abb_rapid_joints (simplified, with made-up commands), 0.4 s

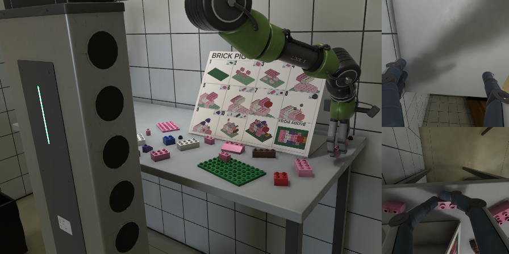R joints 30 -6 75 32 -39 128, 416 -371 772, -2 0 -100, -100 -4 2, 13, tips 0 -19 144, 12 -1 143, -12 23 147. L joints 41 32 53 -28 -115 -46, 443 593 942, 0 0 -100, -100 0 0, 126, tips 0 75 145, 12 -74 147, -12 -74 147. Torso joints 786. Base. Camera -496 -613 1138, 74 60 -31, 62 -78 -6
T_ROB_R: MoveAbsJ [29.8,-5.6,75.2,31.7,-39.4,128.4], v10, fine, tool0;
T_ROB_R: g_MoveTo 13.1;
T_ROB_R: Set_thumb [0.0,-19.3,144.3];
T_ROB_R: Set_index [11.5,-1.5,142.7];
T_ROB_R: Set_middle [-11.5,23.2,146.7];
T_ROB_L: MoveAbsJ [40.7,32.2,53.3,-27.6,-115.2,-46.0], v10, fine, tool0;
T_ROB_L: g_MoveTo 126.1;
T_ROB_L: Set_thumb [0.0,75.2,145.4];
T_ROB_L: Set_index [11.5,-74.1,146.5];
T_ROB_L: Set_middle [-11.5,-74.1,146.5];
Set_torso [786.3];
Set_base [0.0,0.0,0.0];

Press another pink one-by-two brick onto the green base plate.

T_ROB_R: MoveAbsJ [29.9,-10.0,94.1,30.0,-56.9,128.2], v200, fine, tool0;
T_ROB_R: g_MoveTo 0.0;
T_ROB_R: Set_thumb [0.0,-10.8,141.8];
T_ROB_R: Set_index [11.5,-1.8,142.5];
T_ROB_R: Set_middle [-11.5,8.4,141.9];
Set_base [0.0,0.1,0.0];
